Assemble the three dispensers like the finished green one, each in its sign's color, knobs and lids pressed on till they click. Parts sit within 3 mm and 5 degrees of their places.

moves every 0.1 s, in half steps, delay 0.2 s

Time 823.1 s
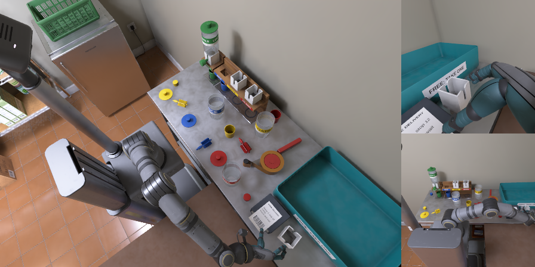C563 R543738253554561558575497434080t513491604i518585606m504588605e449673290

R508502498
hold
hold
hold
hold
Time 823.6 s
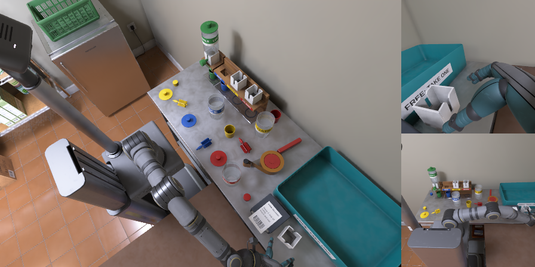C563 R549742246561559554566500425080t513491604i518585606m504588605e453681289

R519506520500496500500
R534514537500492500500
R544520545500492500500
R541518541500494500500
R538516535
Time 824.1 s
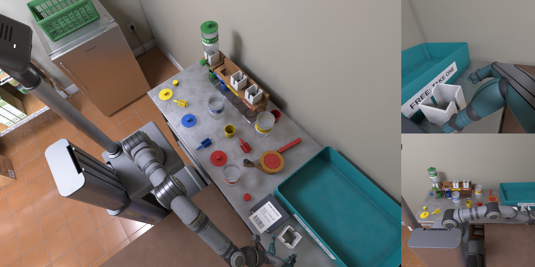C563 R553744250559559556569500427080t513491604i518585606m504588605e455683290

R535514533
R524508522
hold
hold
Rt500501500i500500499m500497500
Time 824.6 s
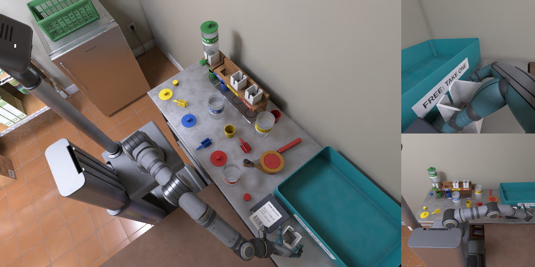C563 R560747257558559557570500429080t513491604i518585606m504588605e459687293

Rt500503501i500498500m500495500
Rt500504501m500495500
Rt500507501i500501499m500495500
Rm500495500
Rt500504500m500495500
Rt500503500i500508498m500495500
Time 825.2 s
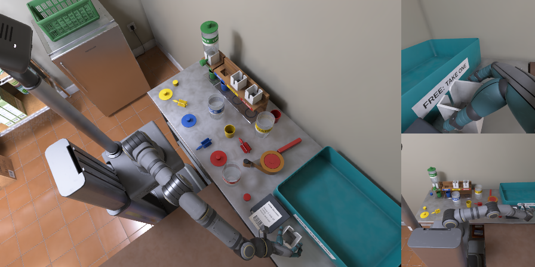C563 R560747257558559557570500429073t513495605i517579607m504583605e459687293

Rt500503500m500495500
Rt500503499m500495500
Rt500503499m500495500
Rt500504500m500495500
Rt500506500m500495500
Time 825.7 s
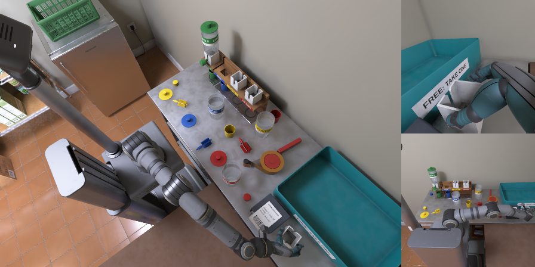C563 R560747257558559557570500429067t513501605i517586605m504575605e459687293

Rt500501500m500498500
Rt500508500i500495501m500498500
Rt500516499i500490502m500495499
Rt501523498i500487503m500493499
R502494501t500519498i500490502m500491499
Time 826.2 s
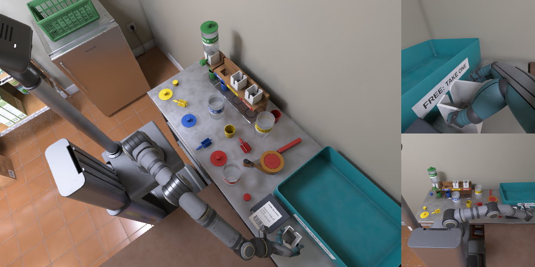C563 R560747257558559557570500429060t513505604i517584606m504572605e459687293

R502464501t500518498i500491501m500485498
R506426501500502500500
R511394501500504500500t500519497
R514380503499506502500i500495500
R513378521500508504500
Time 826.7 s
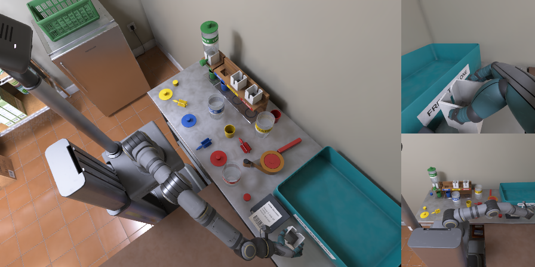C563 R561739257558559556569500428053t514508605i517575607m503573605e459683294

R509386546501508507500
R501410581500508512500
R492436605500508516500
R488458621501510519500
R483470626501508519500
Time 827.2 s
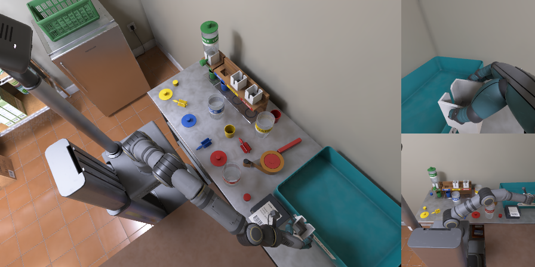C563 R563715266558562553565504424053t514509604i517575607m503573605e457664303

R484476628501508519500t498519498
R481480629501508519500
R481480629501508519500
R482480627503506520500
R481480626502506517500
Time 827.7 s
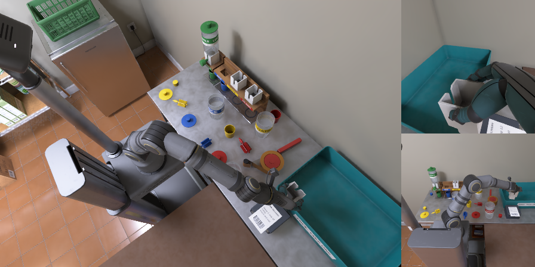C563 R559709295553569549558514419053t513508605i517575607m503573605e452647323

R478482627502506517500
R473482627501506514500
R469484627500506512500
R466486625501504507500
R463486626500504504500
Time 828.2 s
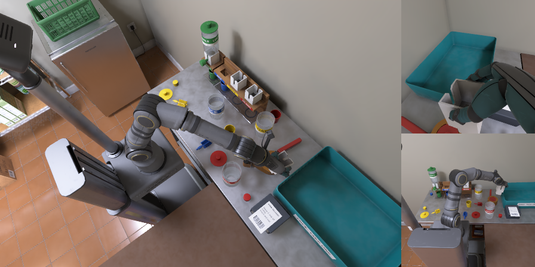C563 R553704324546575548551521417053t512508605i517575607m503573605e446640343

R461488625
R458488625t501520497i500496501
R453490623500500500500
R449492622499500497500
R445492620500500496500
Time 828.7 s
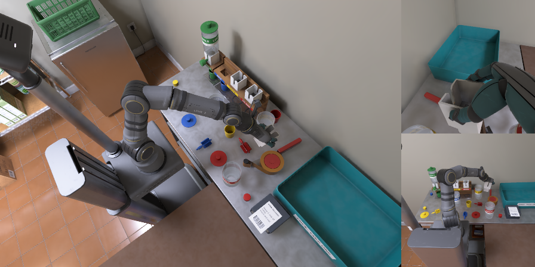C563 R544702352545576546549522415053t512508605i517575607m503573605e434637354

R443494619499498493500
R442494619499498490500e440504542
R438496617500498488500
R435496617499496486500
R435496615499496486500
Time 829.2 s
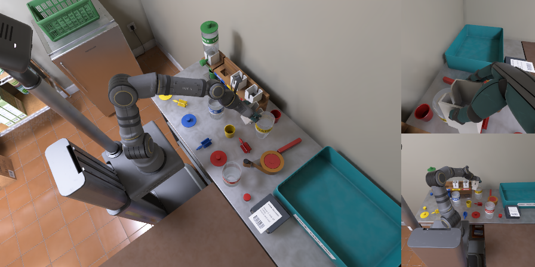C563 R531700379549574546550519415053t513509605i517576608m503573605e422636361

R434498612499496486500
R434498612499496486500
R434498612500496484500
R434498612498496483500
R435498610497496485500
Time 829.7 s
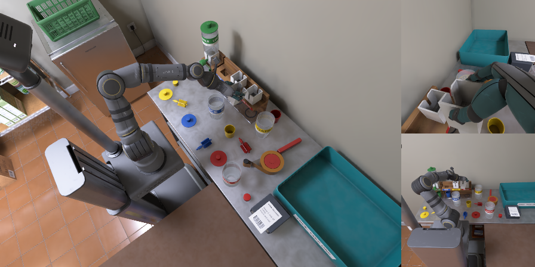C563 R515699405557568546554511417053t513509605i517576608m503573605e406642374

R435498610499496486500e456546535
R441502611499496486500e467548535
R453508614499496486500
R479522616499496490500
R505536615499498493500
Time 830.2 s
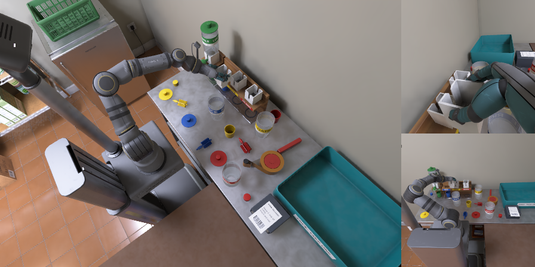C563 R500699431564561547557503418053t513509605i517576608m503573605e393653383

R531548610
R544550599
R536536563
R520516527
hold
